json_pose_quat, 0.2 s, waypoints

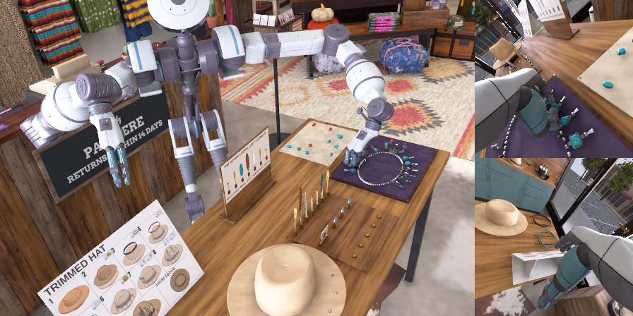R 719 -325 389, 0 0 -100, 100 0 0, 119, tips 21 -14 152, 30 130 154, 6 130 155. L 545 579 23, 0 2 -100, -40 92 2, 2, tips 24 -41 133, 27 -73 136, 9 -55 85. Base. Camera 1797 -195 1067, -81 17 -56, 27 96 -10
{"right": {"position": [0.719, -0.325, 0.389], "rotation": [0.000, 0.707, 0.707, -0.001], "gripper": 0.119, "thumb": [0.021, -0.014, 0.152], "index": [0.030, 0.130, 0.154], "middle": [0.006, 0.130, 0.155]}, "left": {"position": [0.545, 0.579, 0.023], "rotation": [0.001, -0.203, 0.979, 0.010], "gripper": 0.002, "thumb": [0.024, -0.041, 0.133], "index": [0.027, -0.073, 0.136], "middle": [0.009, -0.055, 0.085]}, "base": [0.000, 0.000, 0.000]}

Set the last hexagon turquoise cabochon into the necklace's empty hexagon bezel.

{"right": {"position": [0.720, -0.325, 0.388]}, "left": {"position": [0.545, 0.579, 0.019], "rotation": [0.000, -0.203, 0.979, 0.010], "gripper": 0.000, "thumb": [0.025, -0.044, 0.132], "index": [0.027, -0.071, 0.135]}}
